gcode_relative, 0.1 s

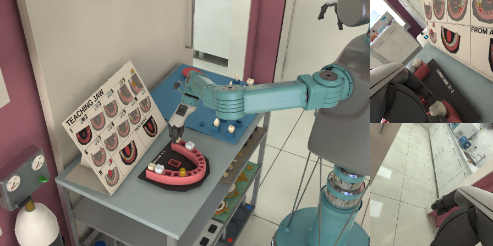R 400 -330 272, 0 0 -100, 98 -20 0, 96, tips 15 -12 123, 21 106 124, 4 106 125. L 452 512 63, 0 3 -100, 29 -96 -3, 12, tips 15 -28 125, 15 -65 127, 7 -44 66. Base. Camera -481 1337 1133, 57 -53 -63, -68 -74 1

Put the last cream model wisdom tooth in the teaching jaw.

T2 G91 G1 X0.0 Y-0.2 Z1.4 A0.0 B0.0 C0.0 S14.3
